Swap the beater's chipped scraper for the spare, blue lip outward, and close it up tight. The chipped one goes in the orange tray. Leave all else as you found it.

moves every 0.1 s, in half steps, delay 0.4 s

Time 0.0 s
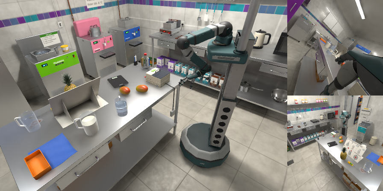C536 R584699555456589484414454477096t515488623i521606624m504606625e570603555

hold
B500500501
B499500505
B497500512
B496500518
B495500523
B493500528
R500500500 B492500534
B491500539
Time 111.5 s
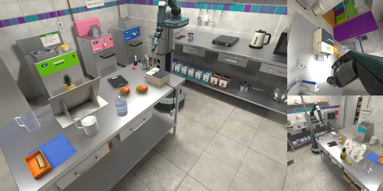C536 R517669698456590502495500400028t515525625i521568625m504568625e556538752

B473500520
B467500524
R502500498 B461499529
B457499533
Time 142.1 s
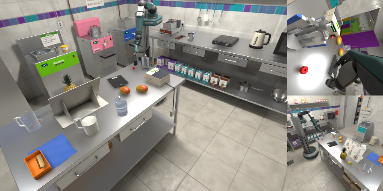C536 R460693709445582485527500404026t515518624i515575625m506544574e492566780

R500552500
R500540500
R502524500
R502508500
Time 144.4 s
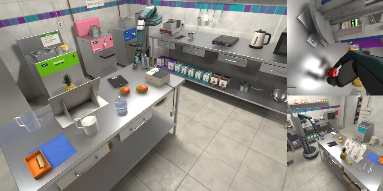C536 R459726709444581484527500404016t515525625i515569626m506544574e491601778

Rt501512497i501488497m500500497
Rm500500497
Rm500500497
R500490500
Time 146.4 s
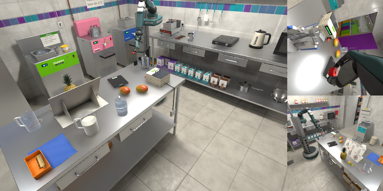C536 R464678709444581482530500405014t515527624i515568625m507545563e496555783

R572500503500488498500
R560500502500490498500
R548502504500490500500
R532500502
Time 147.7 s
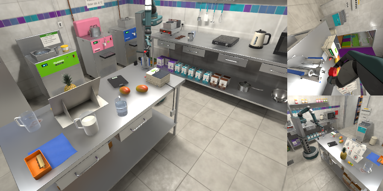C536 R496677711449581471549499413014t515527624i515568625m507545563e511550782

R500516500
R500514500
hold
hold
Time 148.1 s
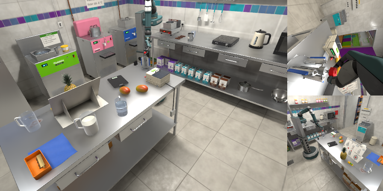C536 R496680712449581471549500413014t515527624i515568625m507545563e511553781

hold
R500504500
R500498500
R498498498
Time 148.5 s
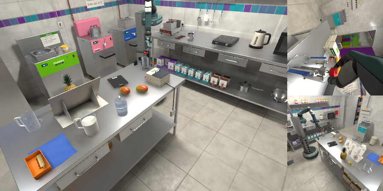C536 R496681712449581470549499413014t514527624i515567625m507545563e511554780

R499500496
hold
Rt502510498i501490498
R500502500t502506499i501494499
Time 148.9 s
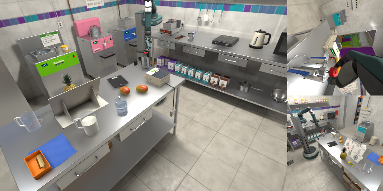C536 R496681712449581471549499413014t514527624i515568625m507545563e511553780

R500506500t501505499i500496499m500500501
R500508500i501495499
R500506500t500505499m500500502
R500506500
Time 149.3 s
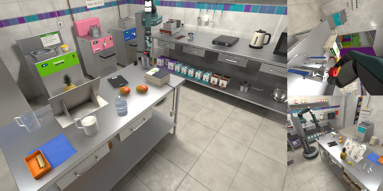C536 R496681711449581471549500413015t515527624i515568625m507545563e511554780

R500506500
hold
hold
Rt500504499i500496499
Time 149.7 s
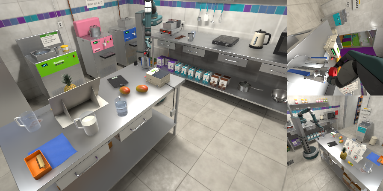C536 R496682711449581471549500413015t516526624i515568625m507545564e511555780

Rt500501500i500499500
R500502500t500499500i500501500
Rt500497500i500503500
Rt500495500i500505500
Rt500492500i500508500m500499504
Ri500505500m500499507
Rt500496500m500499507
Rm500500505
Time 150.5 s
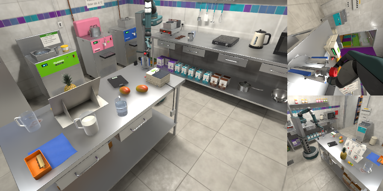C536 R496683711449581471549500413018t515525624i515570625m507545565e511555779

Rm500500503
R500500500502500498500
R500496498505508491500
R501492494508516483500m500500501
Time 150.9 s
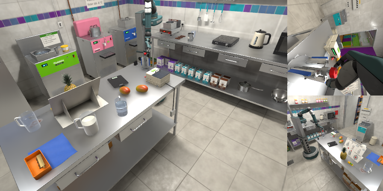C536 R496683711449581471549500413027t515518624i515576625m507543571e511556779

R501492494511520479500
R499494496511522477500
R496498498509522479500
R496498498507522479500
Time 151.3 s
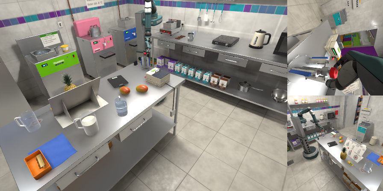C536 R496683711450583474547500412028t515517624i515576625m507543574e511555780

R498498498505524478500
R496498498505524478500
R496498498504524480500
R496500498503524480500
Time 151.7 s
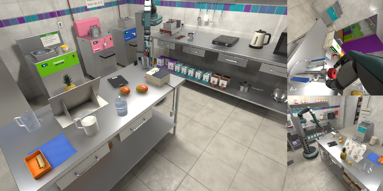C536 R496682711461591487532500405028t515517624i515576625m507543574e510553781

R496500498503526480500
R496500499501526480500
R496498499500526482500
R496498499498524482500
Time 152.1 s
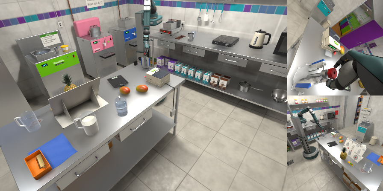C536 R496682711474597496515500401028t515517624i515576625m507543574e509552781

R496500499498526482500
R498500504498524484500
R512498520499512490500
R522498531
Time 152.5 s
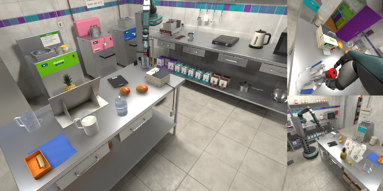C536 R496682710490600501493500400028t515517624i515576625m507543574e507553781

R507498521
R487500508500502500500
R479500509500504500500i501493500
R478500515500504500500
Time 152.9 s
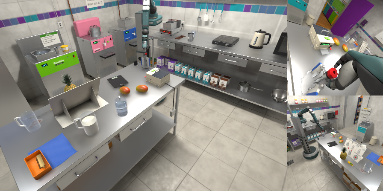C536 R497682712500600500480500402028t515517624i515576625m507543574e507552782

R483502524500504500500i500492500
R489502525i500490500
R480500499502502500500i501489499
R472500466502504500500i502489499
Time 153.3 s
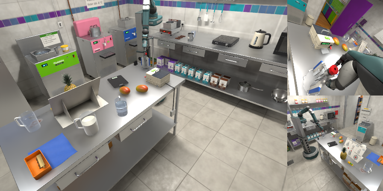C536 R495682715500600499478500402030t515517624i515582625m507543574e506550783

R487500444500500500500i501496499
R512502441500494500500i500503500
R525500465i499505501
R527500491500494500500
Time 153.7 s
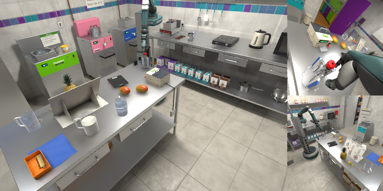C536 R492682717500600500476500403027t515517624i515576626m507543574e505550783

R527500493498494500500t506504500
R524500485498496500500t507506500
R515500474t508509500
R507500473498498500500t507512500
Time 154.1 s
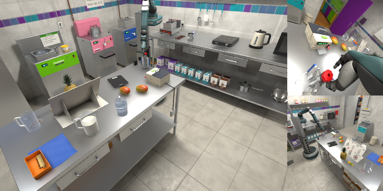C536 R492682707500600501478501403030t510514624i515574625m507543574e505554781

R516498500498496500500t504516500
R526500532t499517499
R513500554t498512499
R490500559500502500500t497499500
